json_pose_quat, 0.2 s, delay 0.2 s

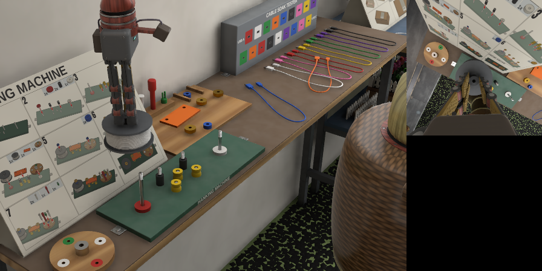R 522 369 216, -1 -2 -100, 49 -87 1, 24. Base. Camera -178 1136 761, 48 -71 -51, -83 -56 0
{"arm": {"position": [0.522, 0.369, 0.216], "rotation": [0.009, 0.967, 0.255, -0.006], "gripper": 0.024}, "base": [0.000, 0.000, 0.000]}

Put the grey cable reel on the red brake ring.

{"arm": {"position": [0.525, 0.422, 0.210], "rotation": [0.005, 0.967, 0.255, -0.004], "gripper": 0.000}}
